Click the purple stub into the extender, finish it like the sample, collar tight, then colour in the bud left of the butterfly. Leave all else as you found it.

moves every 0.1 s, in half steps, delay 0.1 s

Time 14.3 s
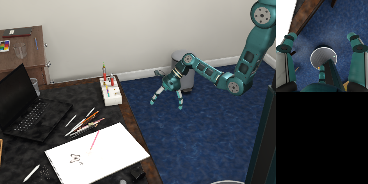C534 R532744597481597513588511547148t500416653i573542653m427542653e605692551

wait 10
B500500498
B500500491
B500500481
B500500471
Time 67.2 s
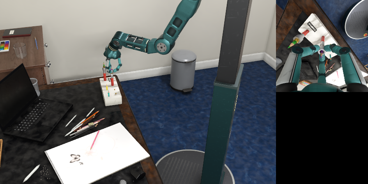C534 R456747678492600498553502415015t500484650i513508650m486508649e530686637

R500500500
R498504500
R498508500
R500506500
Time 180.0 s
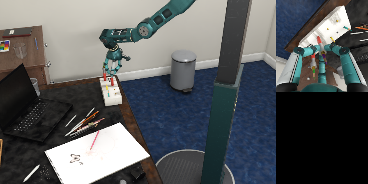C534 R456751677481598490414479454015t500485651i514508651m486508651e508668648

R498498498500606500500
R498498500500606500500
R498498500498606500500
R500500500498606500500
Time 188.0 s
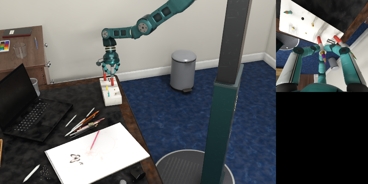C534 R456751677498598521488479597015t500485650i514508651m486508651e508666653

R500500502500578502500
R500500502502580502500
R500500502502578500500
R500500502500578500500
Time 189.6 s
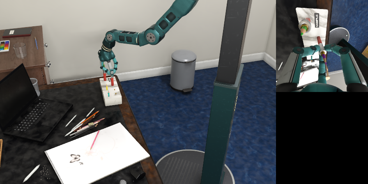C534 R456751678520598494594479474015t500485650i514508651m486508651e518676646

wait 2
Rt500515492i479489486m521488486
Rt500505498i492496496m508496496
R500500500t500499500i501500500m499500500
Rt500499500
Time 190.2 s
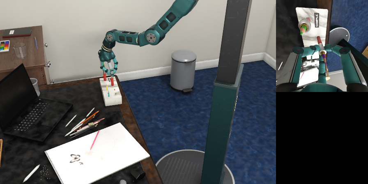C534 R456751678520598494594480474016t500483651i514508651m486508651e518677646

Rt500498500i501501500m499501500
Rt500498500i501501500m499501500
Rt500495500i504502500m495503500
Rt500493501i506503501m494503501
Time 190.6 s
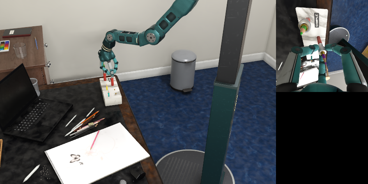C534 R456751678520598494594479474021t500481651i516509651m484509651e518676646

hold
Rm497502501
Ri502501501
R500500500500496500500
R500500500500490500500
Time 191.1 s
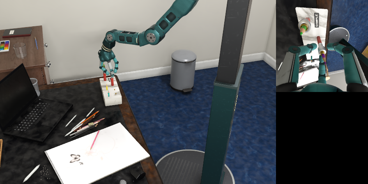C534 R456751678520598494594479474034t500474652i522512652m478513652e518676646

R500500500500474500500
R500498498500454500500
R500498498500430500500
R500500498500412500500
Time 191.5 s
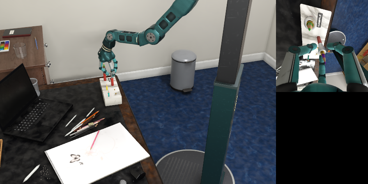C534 R456751677521598498598479494034t500474652i522513653m478513652e518676646

R502500500500398500500
R502500500500390500500
R500500498500388500500
R500500498500386500500
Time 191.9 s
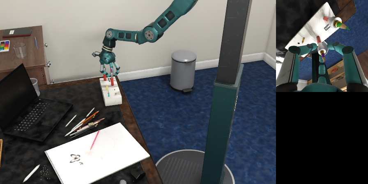C534 R456751678517598513577479561034t500474652i522513653m478513652e516674649

R502500500498386500500
R502498500498386500500
R500498500500386500500
R500500500500386500500
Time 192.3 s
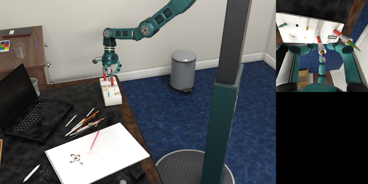C534 R456751678501598521504479598034t500474652i522513653m478513652e510668652

R502500500500386500500
R502498500500386500500
R502498500500386498500
R500498500500386498500
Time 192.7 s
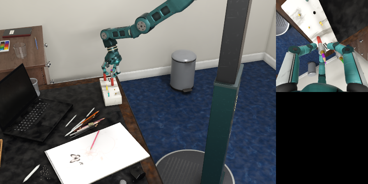C534 R456751678484598514429478567034t500474652i522513653m478513652e506663653

R500500502500386500500
R500502500500388500500
R500500500500388500500
R500498502502386500500
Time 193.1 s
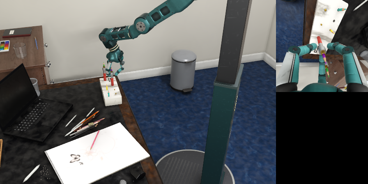C534 R456751678479598500402479500034t500474652i522513653m478513652e505664651

R498500502502386500500
R498502500502386500500
R498500500500386500500
R500500500500386500500
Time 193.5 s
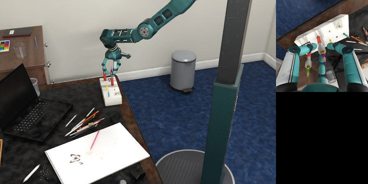C534 R456751678488598482444479420034t500474652i522513653m478513652e510670647

R500500500502394500500
R500502500502404500500t500502501i497498500m502499500
R498500500500422500500t500507501i492496500m507496500
R498500500500442502500t500509500
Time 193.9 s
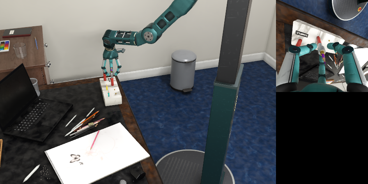C534 R456751678504598479518479404034t500474652i522513653m478513652e514674645

R500500500500470502500t500507497i491495496m509495496
Rt500502500i498499500m501499500
R500500500500498500500t500503499i496498499m503498499
R500500500t500513495i485491492m514492493
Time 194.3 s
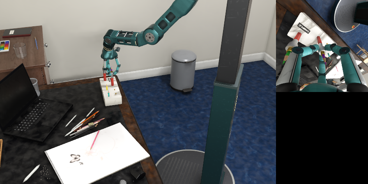C534 R456751678509598481544479413019t500481652i515509652m485509651e516676645

Rt500522488i474485482m526485483
Rt500525486i470483477m529483478
Rt500523486i471483478
R500500498500504500500
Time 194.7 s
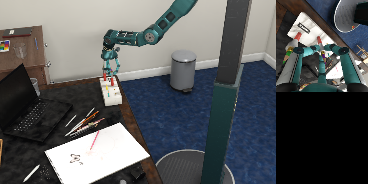C534 R456751678509598481544479413015t500484651i514508652m486508651e516676645

R502498498500522500500
R502498498500542500500t500522487
R502500498500558500500
R502500500498568500500
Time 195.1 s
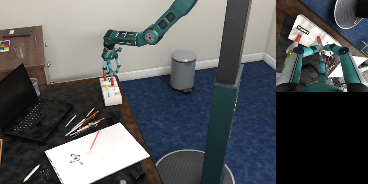C534 R456751678506598480530479407015t500484651i514508651m486508651e516676645

R502500500498574500500
R502500498500576498500
R500500498500574498500
R500500498500574500500
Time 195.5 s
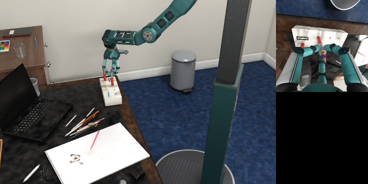C534 R456751678496598479484479404015t500484651i514508651m486508651e513673645

R500500498498574500500
R502500498498574500500
R500500498500574500500
R500498498500574500500
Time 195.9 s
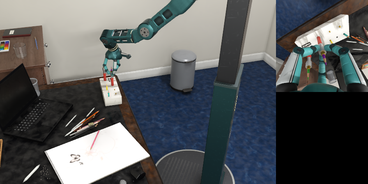C534 R456751678485598485430479432015t500484651i514508651m486508651e509669647

R500498498498574500500
R500500498498576500500
R498500498500574500500
R500498498500574500500
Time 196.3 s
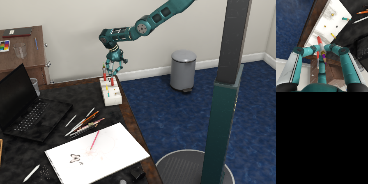C534 R456752677480598496404479480015t500484651i514508651m486508651e506665650

R500500498500574500500
R498500500498574500500
R498498500498574502500
R500498500500574502500
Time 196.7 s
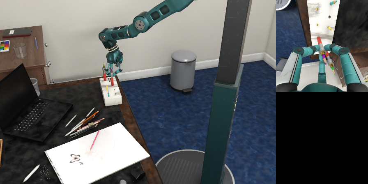C534 R456752677480598506406479527015t500484651i514508651m486508651e503661652

R500500500500574500500
R498500500500574500500
R498500500500574500500
R498500500500574502500
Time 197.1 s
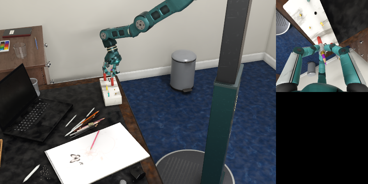C534 R456751677486598515435480573015t500484651i514508651m486508651e505662653

R500500502500574502500
R500500502500572500500
R500500500500564500500
R500500500500552500500
